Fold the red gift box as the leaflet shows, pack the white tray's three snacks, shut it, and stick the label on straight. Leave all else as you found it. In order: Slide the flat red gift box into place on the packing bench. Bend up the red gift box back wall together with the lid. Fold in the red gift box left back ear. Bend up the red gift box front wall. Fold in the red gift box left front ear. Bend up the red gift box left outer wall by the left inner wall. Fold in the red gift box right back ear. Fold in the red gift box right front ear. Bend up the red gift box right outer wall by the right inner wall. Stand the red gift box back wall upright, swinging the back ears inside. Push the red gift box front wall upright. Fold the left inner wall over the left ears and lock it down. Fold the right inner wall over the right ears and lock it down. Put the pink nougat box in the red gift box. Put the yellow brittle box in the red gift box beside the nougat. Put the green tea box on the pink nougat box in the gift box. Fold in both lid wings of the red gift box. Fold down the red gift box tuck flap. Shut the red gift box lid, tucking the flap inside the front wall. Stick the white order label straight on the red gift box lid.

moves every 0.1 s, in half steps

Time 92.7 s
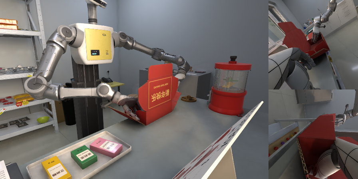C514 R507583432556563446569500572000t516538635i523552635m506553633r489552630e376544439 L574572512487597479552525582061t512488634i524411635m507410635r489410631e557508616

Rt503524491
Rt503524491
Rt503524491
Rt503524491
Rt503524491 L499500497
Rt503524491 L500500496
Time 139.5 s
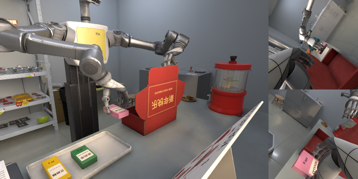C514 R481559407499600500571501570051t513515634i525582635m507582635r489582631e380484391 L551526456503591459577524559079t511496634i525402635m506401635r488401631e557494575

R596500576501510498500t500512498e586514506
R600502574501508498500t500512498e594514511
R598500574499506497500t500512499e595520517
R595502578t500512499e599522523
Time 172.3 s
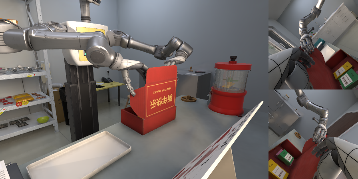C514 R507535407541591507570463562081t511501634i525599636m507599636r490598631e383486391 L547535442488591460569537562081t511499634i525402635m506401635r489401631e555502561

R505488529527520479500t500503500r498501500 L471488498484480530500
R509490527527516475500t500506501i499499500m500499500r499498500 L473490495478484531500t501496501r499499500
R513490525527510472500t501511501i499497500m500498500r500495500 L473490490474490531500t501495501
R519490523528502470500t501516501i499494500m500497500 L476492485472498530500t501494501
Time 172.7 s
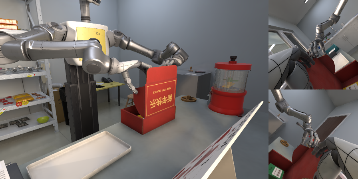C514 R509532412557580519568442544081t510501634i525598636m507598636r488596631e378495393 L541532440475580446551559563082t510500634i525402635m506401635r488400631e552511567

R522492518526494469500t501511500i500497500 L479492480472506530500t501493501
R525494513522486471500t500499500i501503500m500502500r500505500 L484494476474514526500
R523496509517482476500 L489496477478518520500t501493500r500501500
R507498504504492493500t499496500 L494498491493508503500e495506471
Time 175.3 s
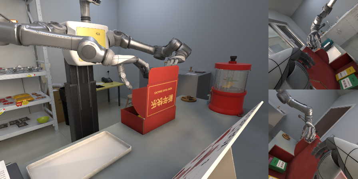C514 R503527409547588509579453538067t512509634i525593636m506592636r489592631e374477391 L551532451482589457553545572072t512492634i525404635m506403635r488405631e555502573

R496456521509526505500t502511501i500490500m500489500r500489500 L541486537511488505500t500494500i500504500
R497458517507528504500t502510501i500489500m500489500r500489500 L541488532513486506500t500502500i501500500m500502500e506472520
R501456514510534504500t501509500i500489500m500493500r500490500 L539490529515482507500e508468514
R508450517510542504500t501503500i500494500m500495500r500495500 L537492523516476508500i500499500
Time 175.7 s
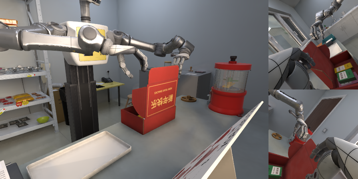C514 R503518413545589505587455518041t514522635i525579636m506579636r489578631e371486392 L560530458483592464543540581068t512490634i525407635m506406635r488406631e557496579

R519456514508546502500t501504500i500496500m500496500r500497500 L528500508518470509500
R530466509503548502500t500502499i500497499m500499499 L517506492517466511500
R537480504500548500500t501507499i499495499m500497499 L507510481514466511500
R543484503498548499500t500502500i500499500m500499500 L505512477513464510500
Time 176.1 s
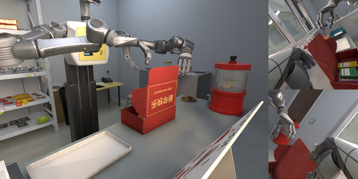C514 R509511414543590493589456486032t515526634i525573635m506576635r489575631e382498394 L565531457483594472520531593069t512491634i525406635m506406635r488406631e558491579

R546486505499548497500t500502500i500499500m500499500 L500514474514464508500
R545486507498546499500t500498500i500502500e606522523 L493516470512466507500
R546488505498548499500t500499500e606512526 L484522462509468508500
R546488505498548499500 L476528455507472507500
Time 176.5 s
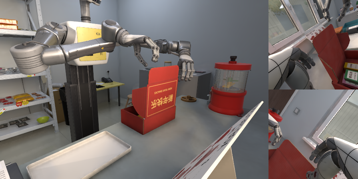C514 R519508414540589479578455457031t515527634i525574635m506575635r489575631e403504398 L564535451482596476494523597069t512491634i525406635m506406635r488406631e558490574

R547490503500548500500 L478522467504482505500
R546494502499546502500 L486508484502492501500
R536510503497534501500 L494500499
R520532503497520501500
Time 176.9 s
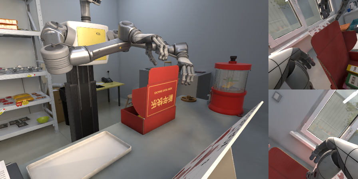C514 R528508414532589468561455436032t515527634i525575635m506575635r489575631e423505406 L562538446482596477485520597069t512491634i525406635m506406635r488406631e558494570

R508546495499510502500
R501546494e499516506
R500532496
R498514499
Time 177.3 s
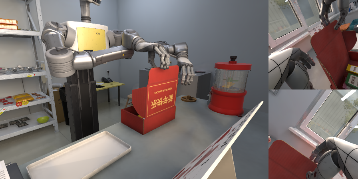C514 R530517413530589466559455433032t515527634i525575635m506575635r489575631e424509408 L562538446482596477485520597069t512491634i525406635m506406635r488406631e558494571

hold
hold
hold
hold
R497498498
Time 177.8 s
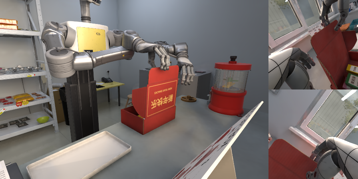C514 R530517414530589466559455433032t515527634i525575635m506575635r489575631e424509409 L562538447482596477485521597069t512491634i525406635m506406635r488406631e558494571

R495498497
L496498500
hold
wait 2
Rt501504500i500497500m500497500r500496500
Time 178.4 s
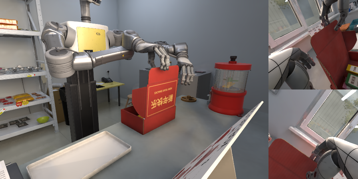C514 R530517413530589466559455433031t515527634i525574635m506575635r489575631e423509408 L562538446482596477485521597069t512491634i525406635m506406635r488406631e558494571

Ri500496500m500496500r500495500
Rt501504500m500496500r500495500
Rt501503500i500496500m500496500r500495500
Rt500503500i500496500m500496500r500495500
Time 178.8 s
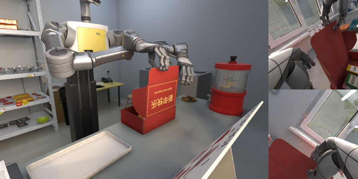C514 R530517413530589466559455433022t515531634i525570635m506570635r489569631e423509408 L562538446482596477485521597069t512491634i525406635m506406635r488406631e558494571

Rt500503500i500496500m500496500r500495500
Rt500503500i500496500m500496500r500495500
Rt501503500i500496500m500496500r500495500
Rt501503500i500496500m500496500r500495500
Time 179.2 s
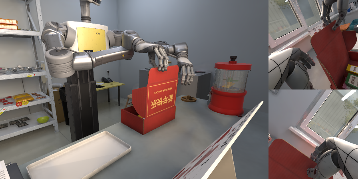C514 R530517413530589466559455433012t516535634i525564635m506564635r489562631e423509408 L562538446482596477485521597069t512491634i525406635m506406635r488406631e558494571

Rt501503500i500496500m500496500r500495500
Rt501503500i500496500m500496500r500495500
Rt501503500i500496500m500496500r500495500
Rt500499500i500495500m500496500r500499500
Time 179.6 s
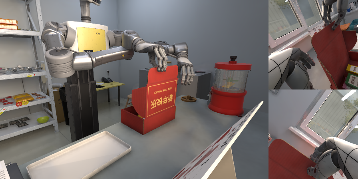C514 R530517413530589466559455433006t516538634i525560635m506560635r489558632e423509408 L562538446482596477485521597069t512491634i525406635m506406635r488406631e558494571

Ri500495500m500496500
Rt500503500i500499500m500501500r500498499
Rt501513497i499496498m500499499r500497499
Rt502522492i498491495m500496497r500496498
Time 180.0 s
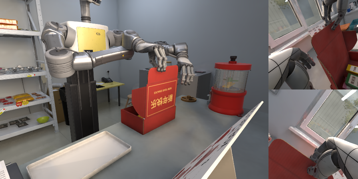C514 R530517413530589466559455433002t517539634i525557635m506558635r489558632e423509408 L562538446482596477485521597069t512491634i525406635m506406635r488406631e558494571

Rt503525490i498488494m500494497r500495498
Rt502523490r500494497
Rt502523491i497488495m499494498 L497498501
Rt502523491
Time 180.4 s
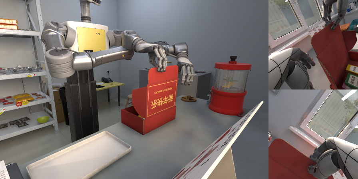C514 R530517413530589466559455433000t517541634i525556634m506557635r488557632e423509408 L562538446482596477485521597069t512491634i525406635m506406635r488406631e558494571

Rt502523491m499494497
Rt502523491
R491498504494500494500t502523491
R485500509485500486500t502523491
R480500513481500481500t502523491
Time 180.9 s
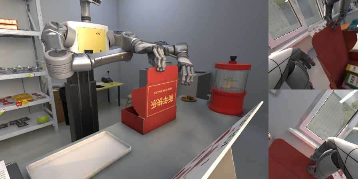C514 R529517414534586462557449436000t517541634i524556635m506556634r488557631e422511408 L562538446482596477485521597069t512491634i525406635m506406635r488406631e558494571

R479502515479502480500t501523490
R478506517479502480500t501523490r501495498
R477510521480500483500t501523490
R476514523480500483500t501523490e483520504
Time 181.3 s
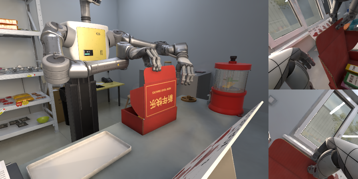C514 R525518417544575450549433444000t517541634i524556635m506557634r489557631e417516409 L562538446482596477485521597069t512491634i525406635m506406635r488406631e558494571

R476516523480500483500t501522491r500495498
R478522520483500485500t501522491
R482528517487500487500t500522491
R484532514490502489500t500521492
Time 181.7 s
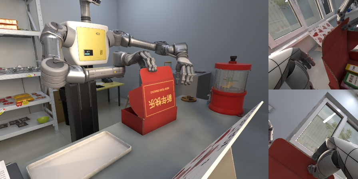C514 R521519421552563442542423453000t517542633i524557635m506557635r489558632e414520410 L562538447482596477485521597069t512491634i525406635m506406635r488406631e557494570

R485536512491502492500t500519492i498485493m500492496r500494497
R490540508t499517493r500492497
R492544505t502519492i497486494m500492497r500495498e491516506
R497536501502500501500t502519492
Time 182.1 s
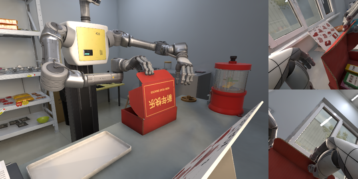C514 R518525425554557438538418457000t518544633i525558635m506558635r489558631e413525412 L562538447483596477485521597069t512491634i525406635m506406635r488406631e557494570

Rt502521491m500493497
R498510496t502522491r500497499
R497508498t502522491i499487495
Rt502520491i499488495m499494497r500498499
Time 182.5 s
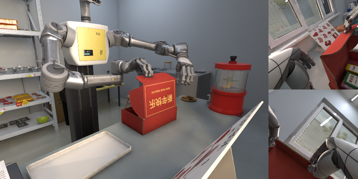C514 R518527425555557438537418457000t517544633i524558635m507558635r489558631e412525412 L562538446482596477485521597069t512491634i525406635m506406635r488406631e557494570

R497508498502502504500t501509497i499495498m500497499r500499500
R497512498507502507500t500499500i499500500m500499500r500500499
R496514500509502508500i499500500m501500500r500501500
R494512501509502508500i499500500m500501500
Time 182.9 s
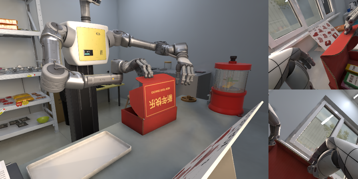C514 R518528426553560440539420455002t517541634i524560636m507560635r489559631e412526413 L562538447482596477485521597069t512491634i525406635m506406635r488406631e557494570

R494512501511502509500t500500499i499501499r500501500
R494512501511502509500t500499499i499501499m500501499r500502500
R494512499509504508500t499495499i500505499m500505499r500505500
R494512499509504508500t498490500i500510499m499509499r500513500
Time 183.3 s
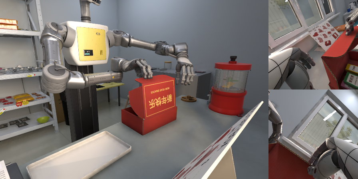C514 R517529427549566443543425449009t517539633i523563635m507564635r489562632e413527414 L562538447482596477485521597069t512491634i525406635m506406635r488406631e557494570

R492518502512502512500t498487501i501514499m499513499r500517499
R491526504517500515500t498487501i501516499m499514499r500514499e501504503
R493532503519500514500t498489500i501516499m499514499r500512499e499504502
R496536500518500513500t499494501i501511500m499509500r500505500
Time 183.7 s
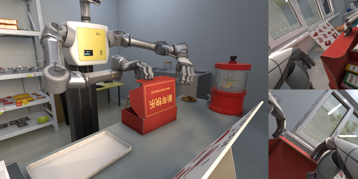C514 R515533428543575450548434442044t514524634i525583634m506585634r489581631e413528415 L562538447482596477485521597069t512491634i525406635m506406635r488406631e558494570

R500538496513500513500m499503500
R504538490508502510500t500499500i500499501m499498501r500498501
R507536485506502506500i500494501m500495501
R509532482i500491501m500493501
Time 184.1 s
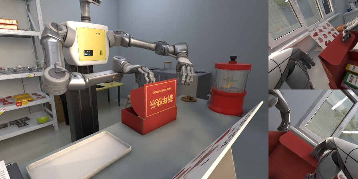C514 R516540427538580454551440439051t514521634i525589635m506589634r489582631e412530416 L562538446482596477485521597069t512491634i525406635m506406635r488406631e558494570

R507522485503500502500i500490501m500493501
Ri499492500m501495500
Ri499494500m501496500
hold
